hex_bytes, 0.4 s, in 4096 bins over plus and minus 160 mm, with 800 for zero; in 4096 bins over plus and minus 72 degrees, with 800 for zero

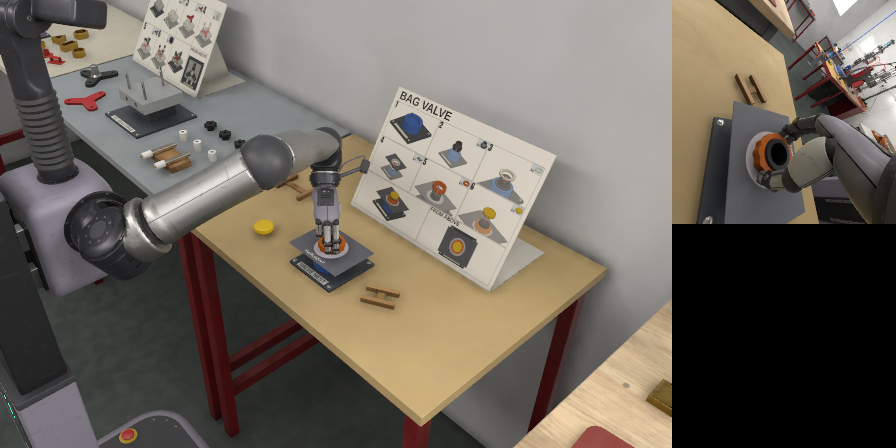R -14 849 1096, 1 100 1, -1 1 -100, 49, tips 13 8 104, 21 69 105, 5 70 105, -8 34 49. Base. Camera 1766, 0 59 81, 100 1 0

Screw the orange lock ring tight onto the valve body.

80380680780280FD3B93380080080080080080080080080080080D7EC800800800
